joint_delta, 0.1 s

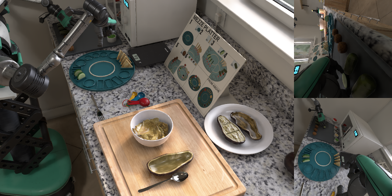R joints 130 68 -86 83 123 -95 -34, 471 -331 290, 0 0 -100, 50 87 0, 29, tips 16 16 107, 16 78 108, 6 43 75, -10 41 66, -21 39 59. L joints 83 97 -86 125 116 -30 -96, 469 279 16, 70 0 -72, 0 100 0, 28, tips 13 -17 124, 14 -77 126, 6 -44 74, -10 -40 66, -21 -39 60. Torso joints 221. Base. Camera 211 -1401 973, 29 68 -67, 92 -39 0

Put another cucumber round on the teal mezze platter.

R500499500499500500500499t500501500m500500500r500500499l500500500 L499497499495500496501482t502496500i501506500m500500500r500500500l499500499 B500500500
